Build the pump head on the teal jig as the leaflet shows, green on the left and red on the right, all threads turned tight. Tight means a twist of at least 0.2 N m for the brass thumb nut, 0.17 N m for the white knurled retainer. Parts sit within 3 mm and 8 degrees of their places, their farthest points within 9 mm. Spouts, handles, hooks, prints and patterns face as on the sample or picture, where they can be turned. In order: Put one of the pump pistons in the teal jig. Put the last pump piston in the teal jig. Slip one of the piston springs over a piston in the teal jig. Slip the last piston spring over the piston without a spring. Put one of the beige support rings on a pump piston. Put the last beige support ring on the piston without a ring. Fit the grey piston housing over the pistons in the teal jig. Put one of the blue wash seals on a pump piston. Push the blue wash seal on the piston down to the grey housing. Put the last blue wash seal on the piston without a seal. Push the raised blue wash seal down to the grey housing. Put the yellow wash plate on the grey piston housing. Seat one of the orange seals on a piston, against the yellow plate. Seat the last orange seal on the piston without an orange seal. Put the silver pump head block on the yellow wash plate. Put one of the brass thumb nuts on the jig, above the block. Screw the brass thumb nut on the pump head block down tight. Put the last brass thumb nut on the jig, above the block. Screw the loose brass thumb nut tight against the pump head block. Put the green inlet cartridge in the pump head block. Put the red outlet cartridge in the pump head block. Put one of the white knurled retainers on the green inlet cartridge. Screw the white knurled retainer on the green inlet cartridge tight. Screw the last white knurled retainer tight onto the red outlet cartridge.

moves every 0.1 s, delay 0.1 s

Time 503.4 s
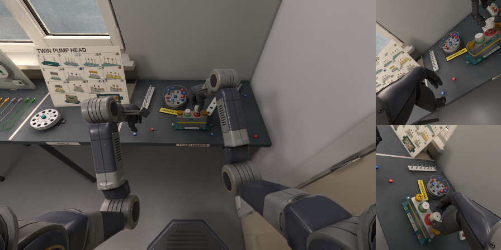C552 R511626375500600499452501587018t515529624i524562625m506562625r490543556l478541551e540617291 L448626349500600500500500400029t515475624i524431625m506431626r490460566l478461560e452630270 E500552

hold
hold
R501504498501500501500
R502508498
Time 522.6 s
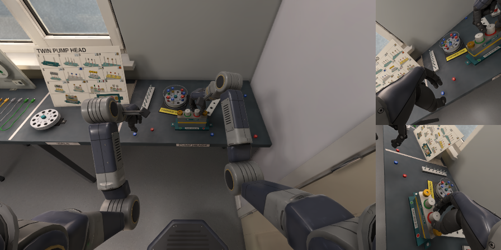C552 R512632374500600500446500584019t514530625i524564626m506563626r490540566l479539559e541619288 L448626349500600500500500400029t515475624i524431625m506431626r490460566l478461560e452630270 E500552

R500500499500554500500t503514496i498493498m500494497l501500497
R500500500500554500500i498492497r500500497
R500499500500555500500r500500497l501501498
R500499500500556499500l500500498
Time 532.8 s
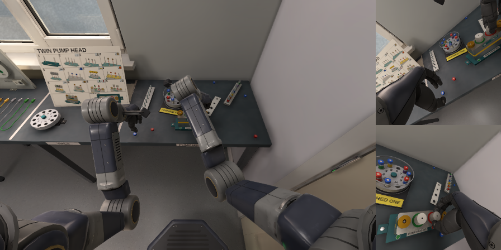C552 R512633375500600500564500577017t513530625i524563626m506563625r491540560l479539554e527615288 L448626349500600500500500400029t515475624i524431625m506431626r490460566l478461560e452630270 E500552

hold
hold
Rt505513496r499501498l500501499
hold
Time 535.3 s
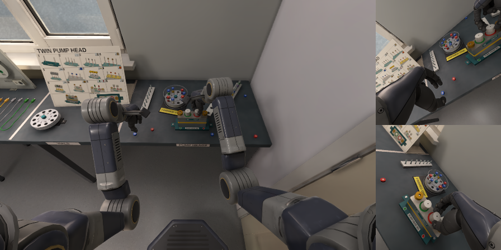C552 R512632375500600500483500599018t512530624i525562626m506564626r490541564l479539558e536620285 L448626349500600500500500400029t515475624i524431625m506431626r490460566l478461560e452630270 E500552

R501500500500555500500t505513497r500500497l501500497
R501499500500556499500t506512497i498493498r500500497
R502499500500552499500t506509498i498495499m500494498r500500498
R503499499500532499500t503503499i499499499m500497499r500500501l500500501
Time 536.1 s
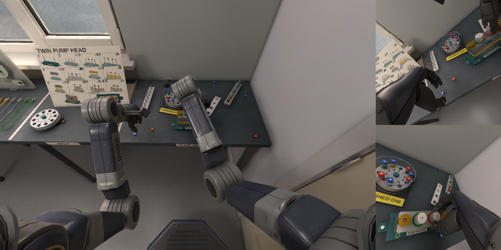C552 R512633374500600499548500588021t511528624i525564626m506565626r491540563l479539556e527615288 L448626349500600500500500400029t515475624i524431625m506431626r490460566l478461560e452630270 E500552

R501499499500445501500t500499500
R501499500500445501500t501500500i500502500
R500499500501445501500t502500500r500500502l500500502
R500498500501445501500m500499499
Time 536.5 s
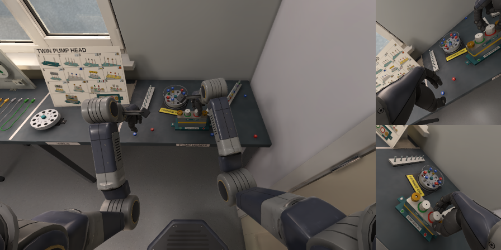C552 R512633374501600499469501595025t511527624i525567625m506568626r491540563l479539557e537620285 L448626349500600500500500400029t515475624i524431625m506431626r490460566l478461560e452630270 E500552

R501498499500449501500t503504500i499495500m500494499r499500503l500500503
R501498499500468501500
R500498499500493501500t502504500i499494500m500495500l500500501
R499499499500521500500t501501500i499498500m500499500
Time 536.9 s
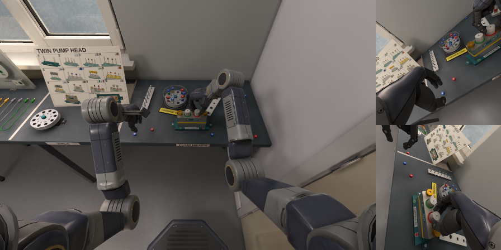C552 R512633374500600500422500563020t514529624i524564626m506563626r490540566l479539560e542616293 L448626349500600500500500400029t515475624i524431625m506431626r490460566l478461560e452630270 E500552

R500499498500543500500t501505499i499497499m500498499r500500499l500500499
R500499498500553500500t502510497i499496498m500496498r500500497l501500497
R500499499501555500500t502511497i499495498m500494497
R501499500501555500500r500500497l501500497
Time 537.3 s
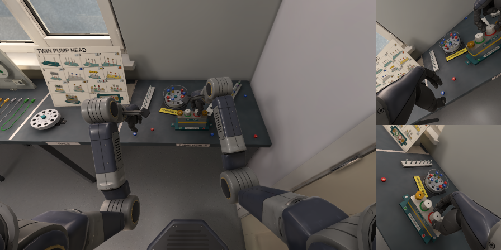C552 R512633374500600499483501599018t512530624i524563625m506564626r490540564l479539557e537620285 L448626349500600500500500400029t515475624i524431625m506431626r490460566l478461560e452630270 E500552

R501499500500555500500r500500497l501500497
R501499500500556500500t506509498
R500499499501552499500t508509498r500500497l500500498
R499498499501532499500i499495499m500497499r500501497l500500498
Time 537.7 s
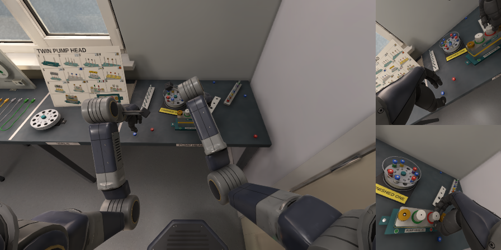C552 R512633375500600500552500585016t509531623i524563625m506561624r490540561l479539555e529617287 L448626349500600500500500400029t515475624i524431625m506431626r490460566l478461560e452630270 E500552

R498498500500512500500
Rt511509498i499494498r500501498l500501498
hold
R500499499500500500500
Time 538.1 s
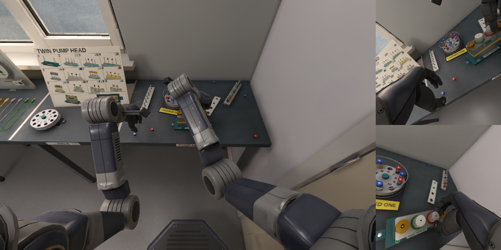C552 R512633374500600500568500574015t509531623i524563625m506560624r490541558l478540552e525613289 L448626349500600500500500400029t515475624i524431625m506431626r490460566l478461560e452630270 E500552

Rt512509498r500501499l500501499
hold
hold
R497499501t509508498m499500500r500501499
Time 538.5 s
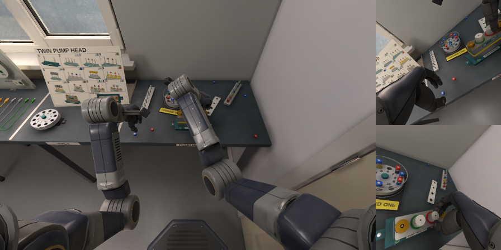C552 R513633374501600500568499574015t510532623i524563625m506560624r490541557l478541551e525613289 L448626349500600500500500400029t515475624i524431625m506431626r490460566l478461560e452630270 E500552

R496499502500495501500t504503499i500498499m499500500
R496499501500479501500t500499500i500501500m500501500r500499500
R497499501499462501500t501498500i500502500m501502500r500499501
R498499500499453500500t501497500i500503500m501503500
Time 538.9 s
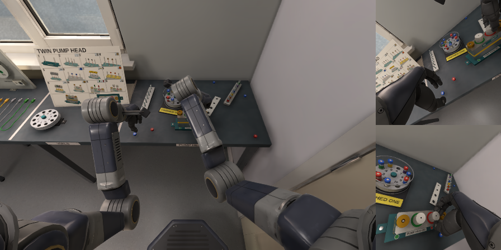C552 R512633375500600499544500590019t509530623i524565625m506562624r490541557l478541551e529617287 L448626349500600500500500400029t515475624i524431625m506431626r490460566l478461560e452630270 E500552

R499499499500452500500t501496500i500504500m501504500
R500499499501452501500
R501499499501456501500t500499500
R501499499501473500500
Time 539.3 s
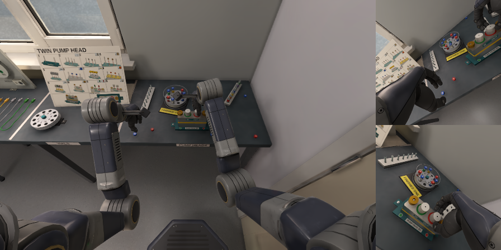C552 R512632375500600500483500598026t510526623i524568625m507565624r490541557l478541551e536620285 L448626349500600500500500400029t515475624i524431625m506431626r490460566l478461560e452630270 E500552

R501499499500490500500t502499501m500502501r500500502l500499504
Rt504499501m499503501r500499506l500499503
Rt504499501l501499506
Rt503499500m500502500r500500503l501499504
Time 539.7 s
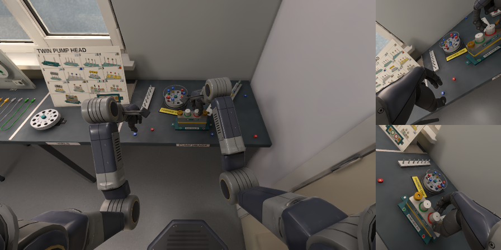C552 R512632375500600500467500594028t513525624i524569625m506568625r490540562l478540555e538620286 L448626349500600500500500400029t515475624i524431625m506431626r490460566l478461560e452630270 E500552

Ri500501500m500501500r500500502l501499504
R501500499r500500502l500500502
R501501499
Rr500500502l500500501
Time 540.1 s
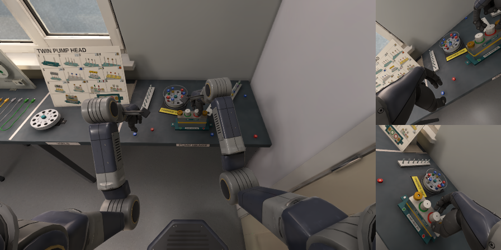C552 R512633375500600500467500594030t515525624i524569625m506569625r490540564l479539559e538620286 L448626349500600500500500400029t515475624i524431625m506431626r490460566l478461560e452630270 E500552

hold
hold
R499499498t500504500i500495500m500496500
hold
R499500498i500495500m500495500
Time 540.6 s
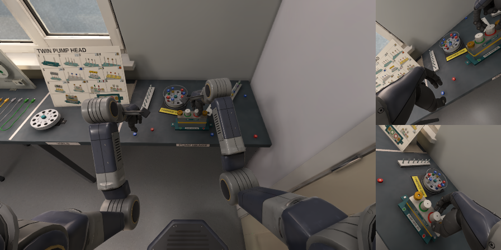C552 R512633374500600500467500594024t515527624i524566625m506566625r490540566l479539560e538620286 L448626349500600500500500400029t515475624i524431625m506431626r490460566l478461560e452630270 E500552

Rt500503500i500495500m500495500
Ri500495500m500501500
Rt500500501i500495500m500501500
Rt501506499i499497499m500496499
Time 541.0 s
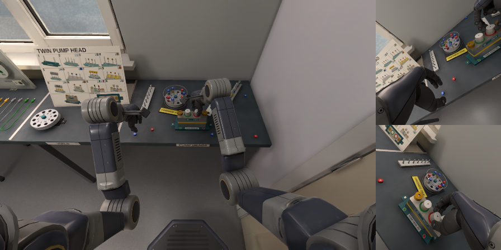C552 R511633374500600500467500594020t515528625i525562626m506565625r490540566l479539560e538620286 L448626349500600500500500400029t515475624i524431625m506431626r490460566l478461560e452630270 E500552

Rt502518494i498492496m500489496r500500498l500500498
Rt503524491i497489495m499487495r500500497l501500497
Ri498489496
Rt502523492i498488496m499487495r500500497l501501497
Rt503526490i498486496m500485494r500500497
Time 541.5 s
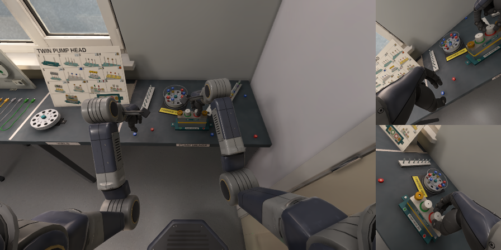C552 R511633374500600500467500594016t515531624i524561625m505564625r491540563l479539557e538621286 L448626349500600500500500400029t515475624i524431625m506431626r490460566l478461560e452630270 E500552

Rt504530487i497484494m500483493l500500498
Rt504532486i497484494m500483492r500500497l500500498
R500499499500501500500l500500498
R500499499500505500500r499501497l500501498
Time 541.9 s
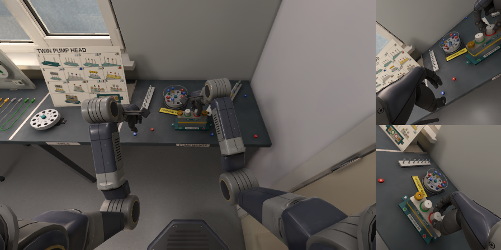C552 R511633374500600500467500594016t515531624i524560625m506563625r491540559l479540554e538621286 L448626349500600500500500400029t515475624i524431625m506431626r490460566l478461560e452630270 E500552

R500499499500509500500
R500499499500511500500
R501499499500512500500r500501499l500501499
R501499499500512500500
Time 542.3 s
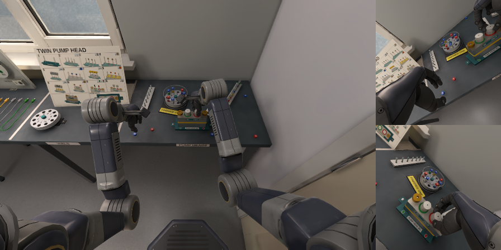C552 R511633374500600500482500598015t512531624i524559625m506564625r490541557l478541552e537621285 L448626349500600500500500400029t515475624i524431625m506431626r490460566l478461560e452630270 E500552

R501499499500512500500t508532485r500501499l500501499
R502499500500512500500
R503499500500512500500i497486494m499481491r500502499
R503499499500512500500
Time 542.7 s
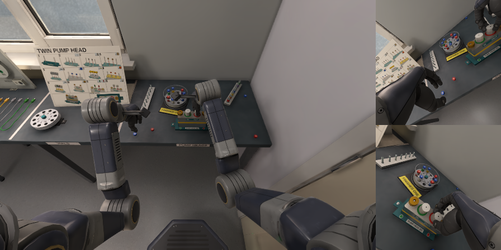C552 R511633374500600500499500600015t511531623i524559625m507564625r490542556l478542551e535620285 L448626349500600500500500400029t515475624i524431625m506431626r490460566l478461560e452630270 E500552

R504499499500512500500t510532486
R505499499500512499500
R505499499500513499500t512532486i497487495m497480491
R506499498500513500500
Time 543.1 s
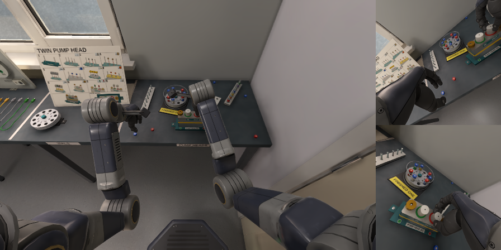C552 R511633374500600500514500599015t510531623i524558625m509565625r490543556l478542551e534620284 L448626349500600500500500400029t515475624i524431625m506431626r490460566l478461560e452630270 E500552

R507499498500513500500t513533486m496479491
R507499498499513500500
R507499497499512500500t514532485
hold
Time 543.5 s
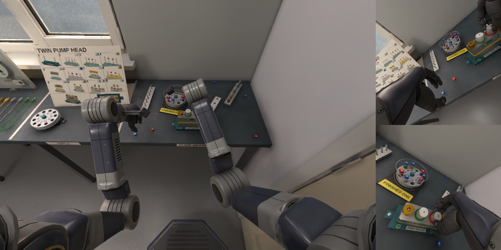C552 R512633374500600500532500595014t510533623i525559625m503564626r490543556l478542551e532619285 L448626349500600500500500400029t515475624i524431625m506431626r490460566l478461560e453630270 E500552

R507499498500504499500t514531485i496485493m502481491
hold
hold
R504499499499501500500t509524490i496487495m499486493
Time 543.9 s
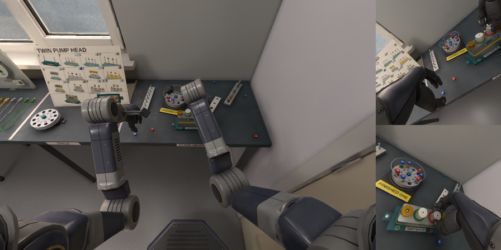C552 R512633374500600501535499594014t513533623i526560625m507564626r490543556l478542551e532619285 L448626349500600500500500400029t515475624i524431625m506431626r490460566l478461560e452630270 E500552

R502499500t503509498i498495499m499495498
Rt499499500i500501500m499500500
R502499500t500498500i500502500m500502500
Rt500498500i500503500m500503500
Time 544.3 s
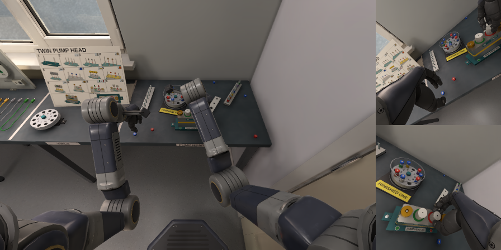C552 R512633374500600500535500594019t512529624i527562625m506565626r490543556l478542551e531618286 L448626349500600500500500400029t515475624i524431625m506431626r490460566l478461560e452630270 E500552

Rt500497500i500504500m500504500
Rt502495500i499507500m500504500r500498504l501498502
Ri498506500l500499503
Ri497503500r500498507l501498505
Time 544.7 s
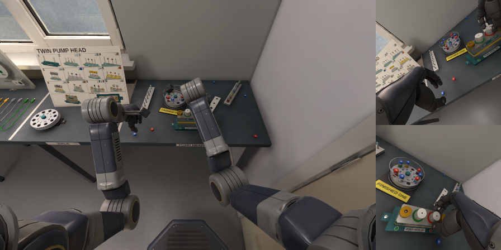C552 R512633375500600500536500593029t514525624i526569625m506569626r490541559l478541553e531618286 L448626349500600500500500400029t515475624i524431625m506431626r490460566l478461560e452630270 E500552

Rt501500501m501500500r500500504l500499503
Rr500500504
R499499499l500500502
Rr500500502
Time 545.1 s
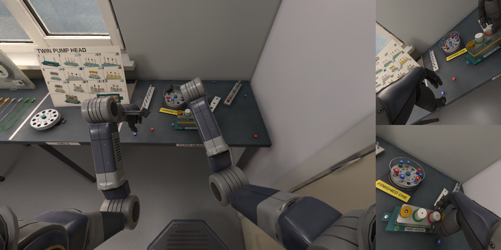C552 R512633374500600500535500594030t514524625i524569625m506569625r490541563l478540556e531618286 L448626349500600500500500400029t515475624i524431625m506431626r490460566l478461560e452630270 E500552

Rr500500502
Rl500500502
Rr500499501
R501499499500490500500
R501499499500471500500
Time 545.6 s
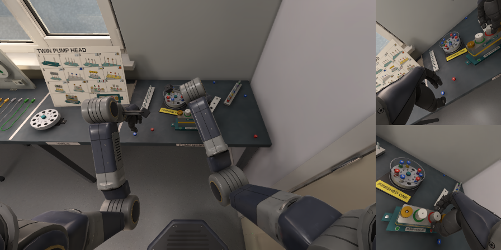C552 R512633374500600500530500595030t514525625i524569625m507569625r490540566l478540559e531618286 L448626349500600500500500400029t515475624i524431625m506431626r490460566l478461560e452630270 E500552

R501500499500458500500
R501499499500455500500
R501498499501465501500
R501498499501482501500
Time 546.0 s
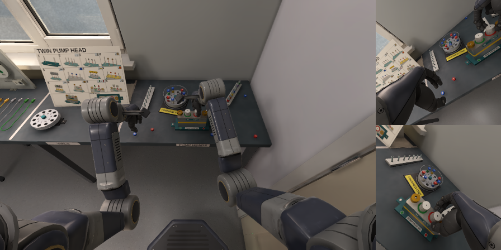C552 R512633374500600500472500596030t514525625i524569625m507569625r490540566l478540559e538620286 L448626349500600500500500400029t515475624i524431625m506431626r490460566l478461560e452630270 E500552

hold
hold
R499500499t501506500i500496500m500495500
R498501499
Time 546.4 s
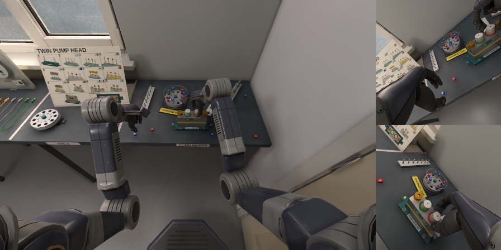C552 R512633374500600500467500595027t515526625i524568625m507568626r490540566l478540559e539620286 L448626349500600500500500400029t515475624i524431625m506431626r490460566l478461560e452630270 E500552

Rt500506500i500496500m500494500
Rt500501499i500495500m500494499
Rm500499499
Ri500495500
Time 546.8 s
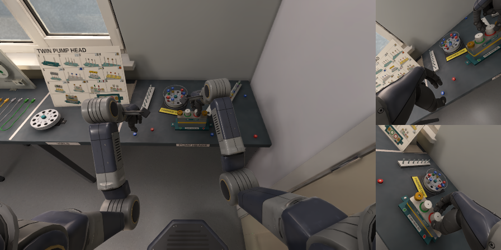C552 R511633374500600500467500595020t515528625i524562625m507564626r490540566l478540559e538620286 L448626349500600500500500400029t515475624i524431625m506431626r490460566l478461560e452630270 E500552

Rt500501500i500495500
R500499498t500501500i500499500
Rt501514497i499495498m499494498r500500499l501500499
Rt503526491i498489495m499488495r500500497l501500497
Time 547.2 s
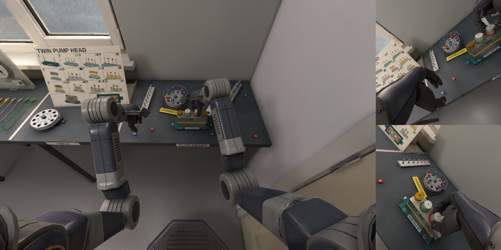C552 R511633374500600500468500595019t515529624i524561626m506564625r490540566l478540559e538621286 L448626349500600500500500400029t515475624i524431625m506431626r490460566l478461560e452630270 E500552

Rm499488495
Ri498489496m500487495r500500497
Rr500500497l500500498
Rt502523491i497489496m500486494l500500498
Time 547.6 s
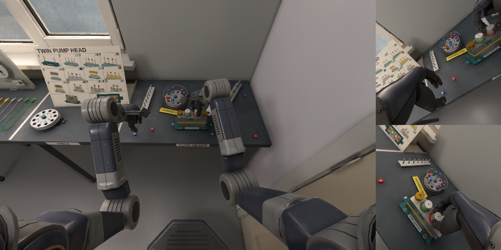C552 R511633374500600500467500595015t515531624i524559625m507564625r490540562l479540556e538621285 L448626349500600500500500400029t515475624i524431625m506431626r490460566l478461560e452630270 E500552

Rt502524491r500500497l501501498
R501498500t502525491i497488496r500500497l501501498
Rt502526490l500501498
Rm499486494r499501498l500500498
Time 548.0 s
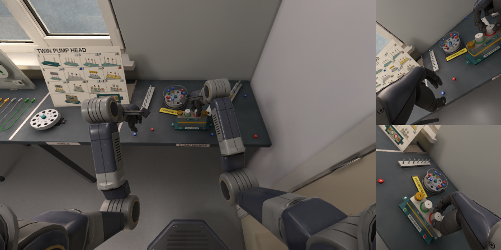C552 R511633374500600500467500595016t515531624i524559625m507563625r491540559l479541554e538621286 L448626349500600500500500400029t515475624i524431625m506431626r490460566l478461560e452630270 E500552

Rt503529488i497487494m499484493l500500498
Rt503532486i497485494m499483492r500501498l500501498
R501498499500503500500t504533485r500501499
R501498499500507500500m498483492r500501499
R501498500500511500500r500502499
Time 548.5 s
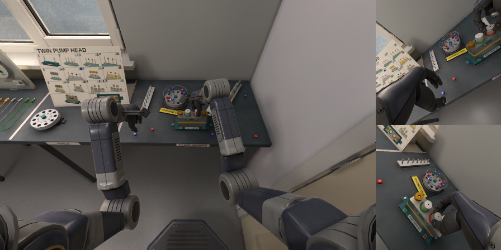C552 R511633374500600500470500596015t515531624i524559625m507563625r490541557l478542551e538621285 L448626349500600500500500400029t515475624i524431625m506431626r490460566l478461560e452630270 E500552

R501498500500512500500
R502498500500512500500
R503498500500512500500
R503498500501512500500
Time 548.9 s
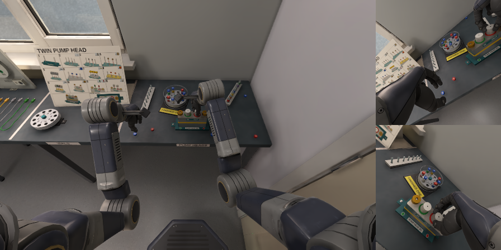C552 R511633374500600500488500599014t511531624i523557625m505564625r490543556l478542551e536621285 L448626349500600500500500400029t515475624i524431625m506431626r490460566l478461560e452630270 E500552

R504498500501513500500
R504498500500513499500
R505498500500513499500t511533486i498488495m500480491
R506498500500513500500
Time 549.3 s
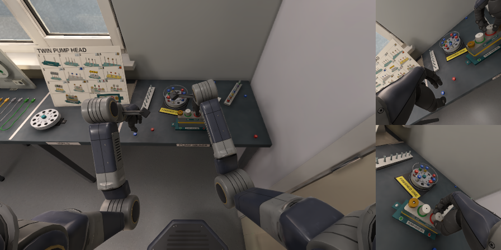C552 R511633374500600500503500600014t509531623i523556624m505565625r490543556l478542551e535620284 L448626349500600500500500400029t515475624i524431625m506431626r490460566l478461560e452630270 E500552

R507498500500513500500
R507498499500513500500t513533486
R508498499500513500500
R508498498499513500500t515533485m497479490
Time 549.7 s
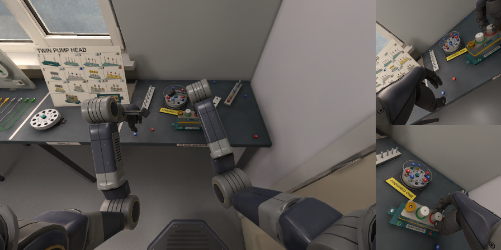C552 R511633374500600500522500598014t509532623i525556624m508565626r490543556l478542551e533619285 L448626349500600500500500400029t515475624i524431625m506431626r490460566l478461560e453630270 E500552

R509498498499514499500
R509498498500511499500
R509498498500507499500
Rt517533485i496487494
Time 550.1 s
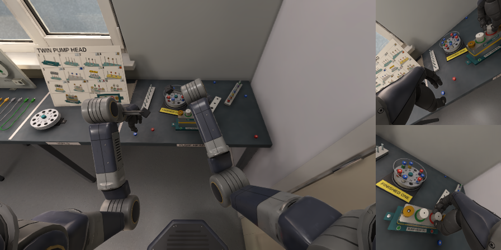C552 R512633374500600501534500594014t509532623i525556625m506565626r490543556l478542551e532618285 L449626349500600500500500400029t515475624i524431625m506431626r490460566l478461560e453630270 E500552

hold
hold
R506498499t509517495i497493498m500489496
R504498499t499500500i500499500m501500500
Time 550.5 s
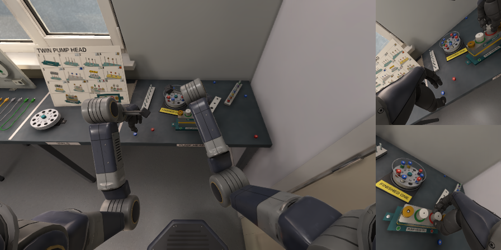C552 R512633374500600500534500594014t510532624i525557625m506565626r490543556l478542551e532618285 L449626349500600500500500400029t515475624i524431625m506431626r490460566l478461560e453630270 E500552

Rt499499500i500501500m500502500
Rt500498500i500503500m499503500
Rt500497499i500503499m499503499
R503500499t501494500i500508500m500506500r500499502l500499501
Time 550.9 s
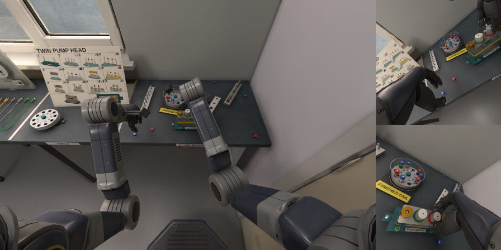C552 R512632375500600500536499593021t510528624i526561625m505568626r490543556l478542551e531618286 L448626349500600500500500400029t515475624i524431625m506431626r490460566l478461560e452630270 E500552

Rt503495500i500509500m501502500r500497503l500498505
Rt504497501i498508500r500498506l500499504
Rt504500501i498503500r500499504l501498504
Ri498500500l501499504
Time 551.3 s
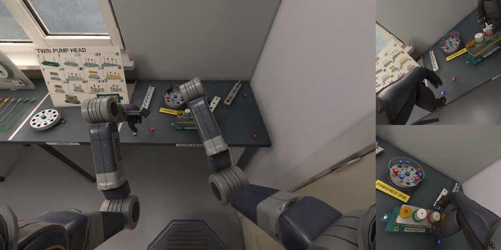C552 R512633375501600500536500593032t513524624i525570625m506570626r490540560l478540555e531618286 L448626349500600500500500400029t515475624i524431625m506431626r490460566l478461560e452630270 E500552

R500500498r500500502l501499504
Rl500500503
R500500499r500500502
Rr500500502
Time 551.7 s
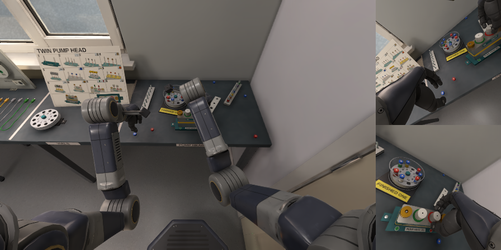C552 R512633375501600500536500593030t514524625i524569625m506570626r491540564l479539559e531618286 L448626349500600500500500400029t515475624i524431625m506431626r490460566l478461560e452630270 E500552

hold
Rr500500502
R500499499500489501500
R500499499500471501500
R501500499500458500500
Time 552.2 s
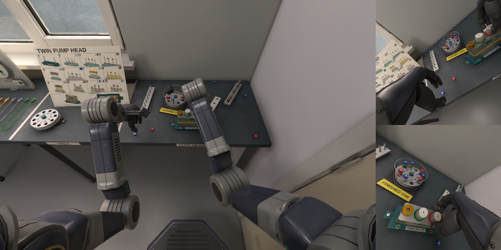C552 R511633375500600500517500599030t514524625i524569625m506570626r491540566l479539559e533619285 L448626349500600500500500400029t515475624i524431625m506431626r490460566l478461560e452630270 E500552

R501499499500454500500
R501499499501464500500
R501498499501483501500
hold
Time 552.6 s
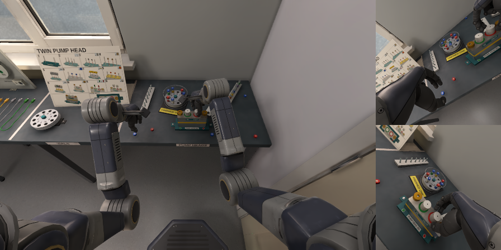C552 R511633374500600500469500595030t514524625i524569625m506570626r491540566l479539559e538620286 L448626349500600500500500400029t515475624i524431625m506431626r490460566l478461560e452630270 E500552

R500499499500500500500
hold
R500500499t501506500i500496501m500494500
R500500498i500496501
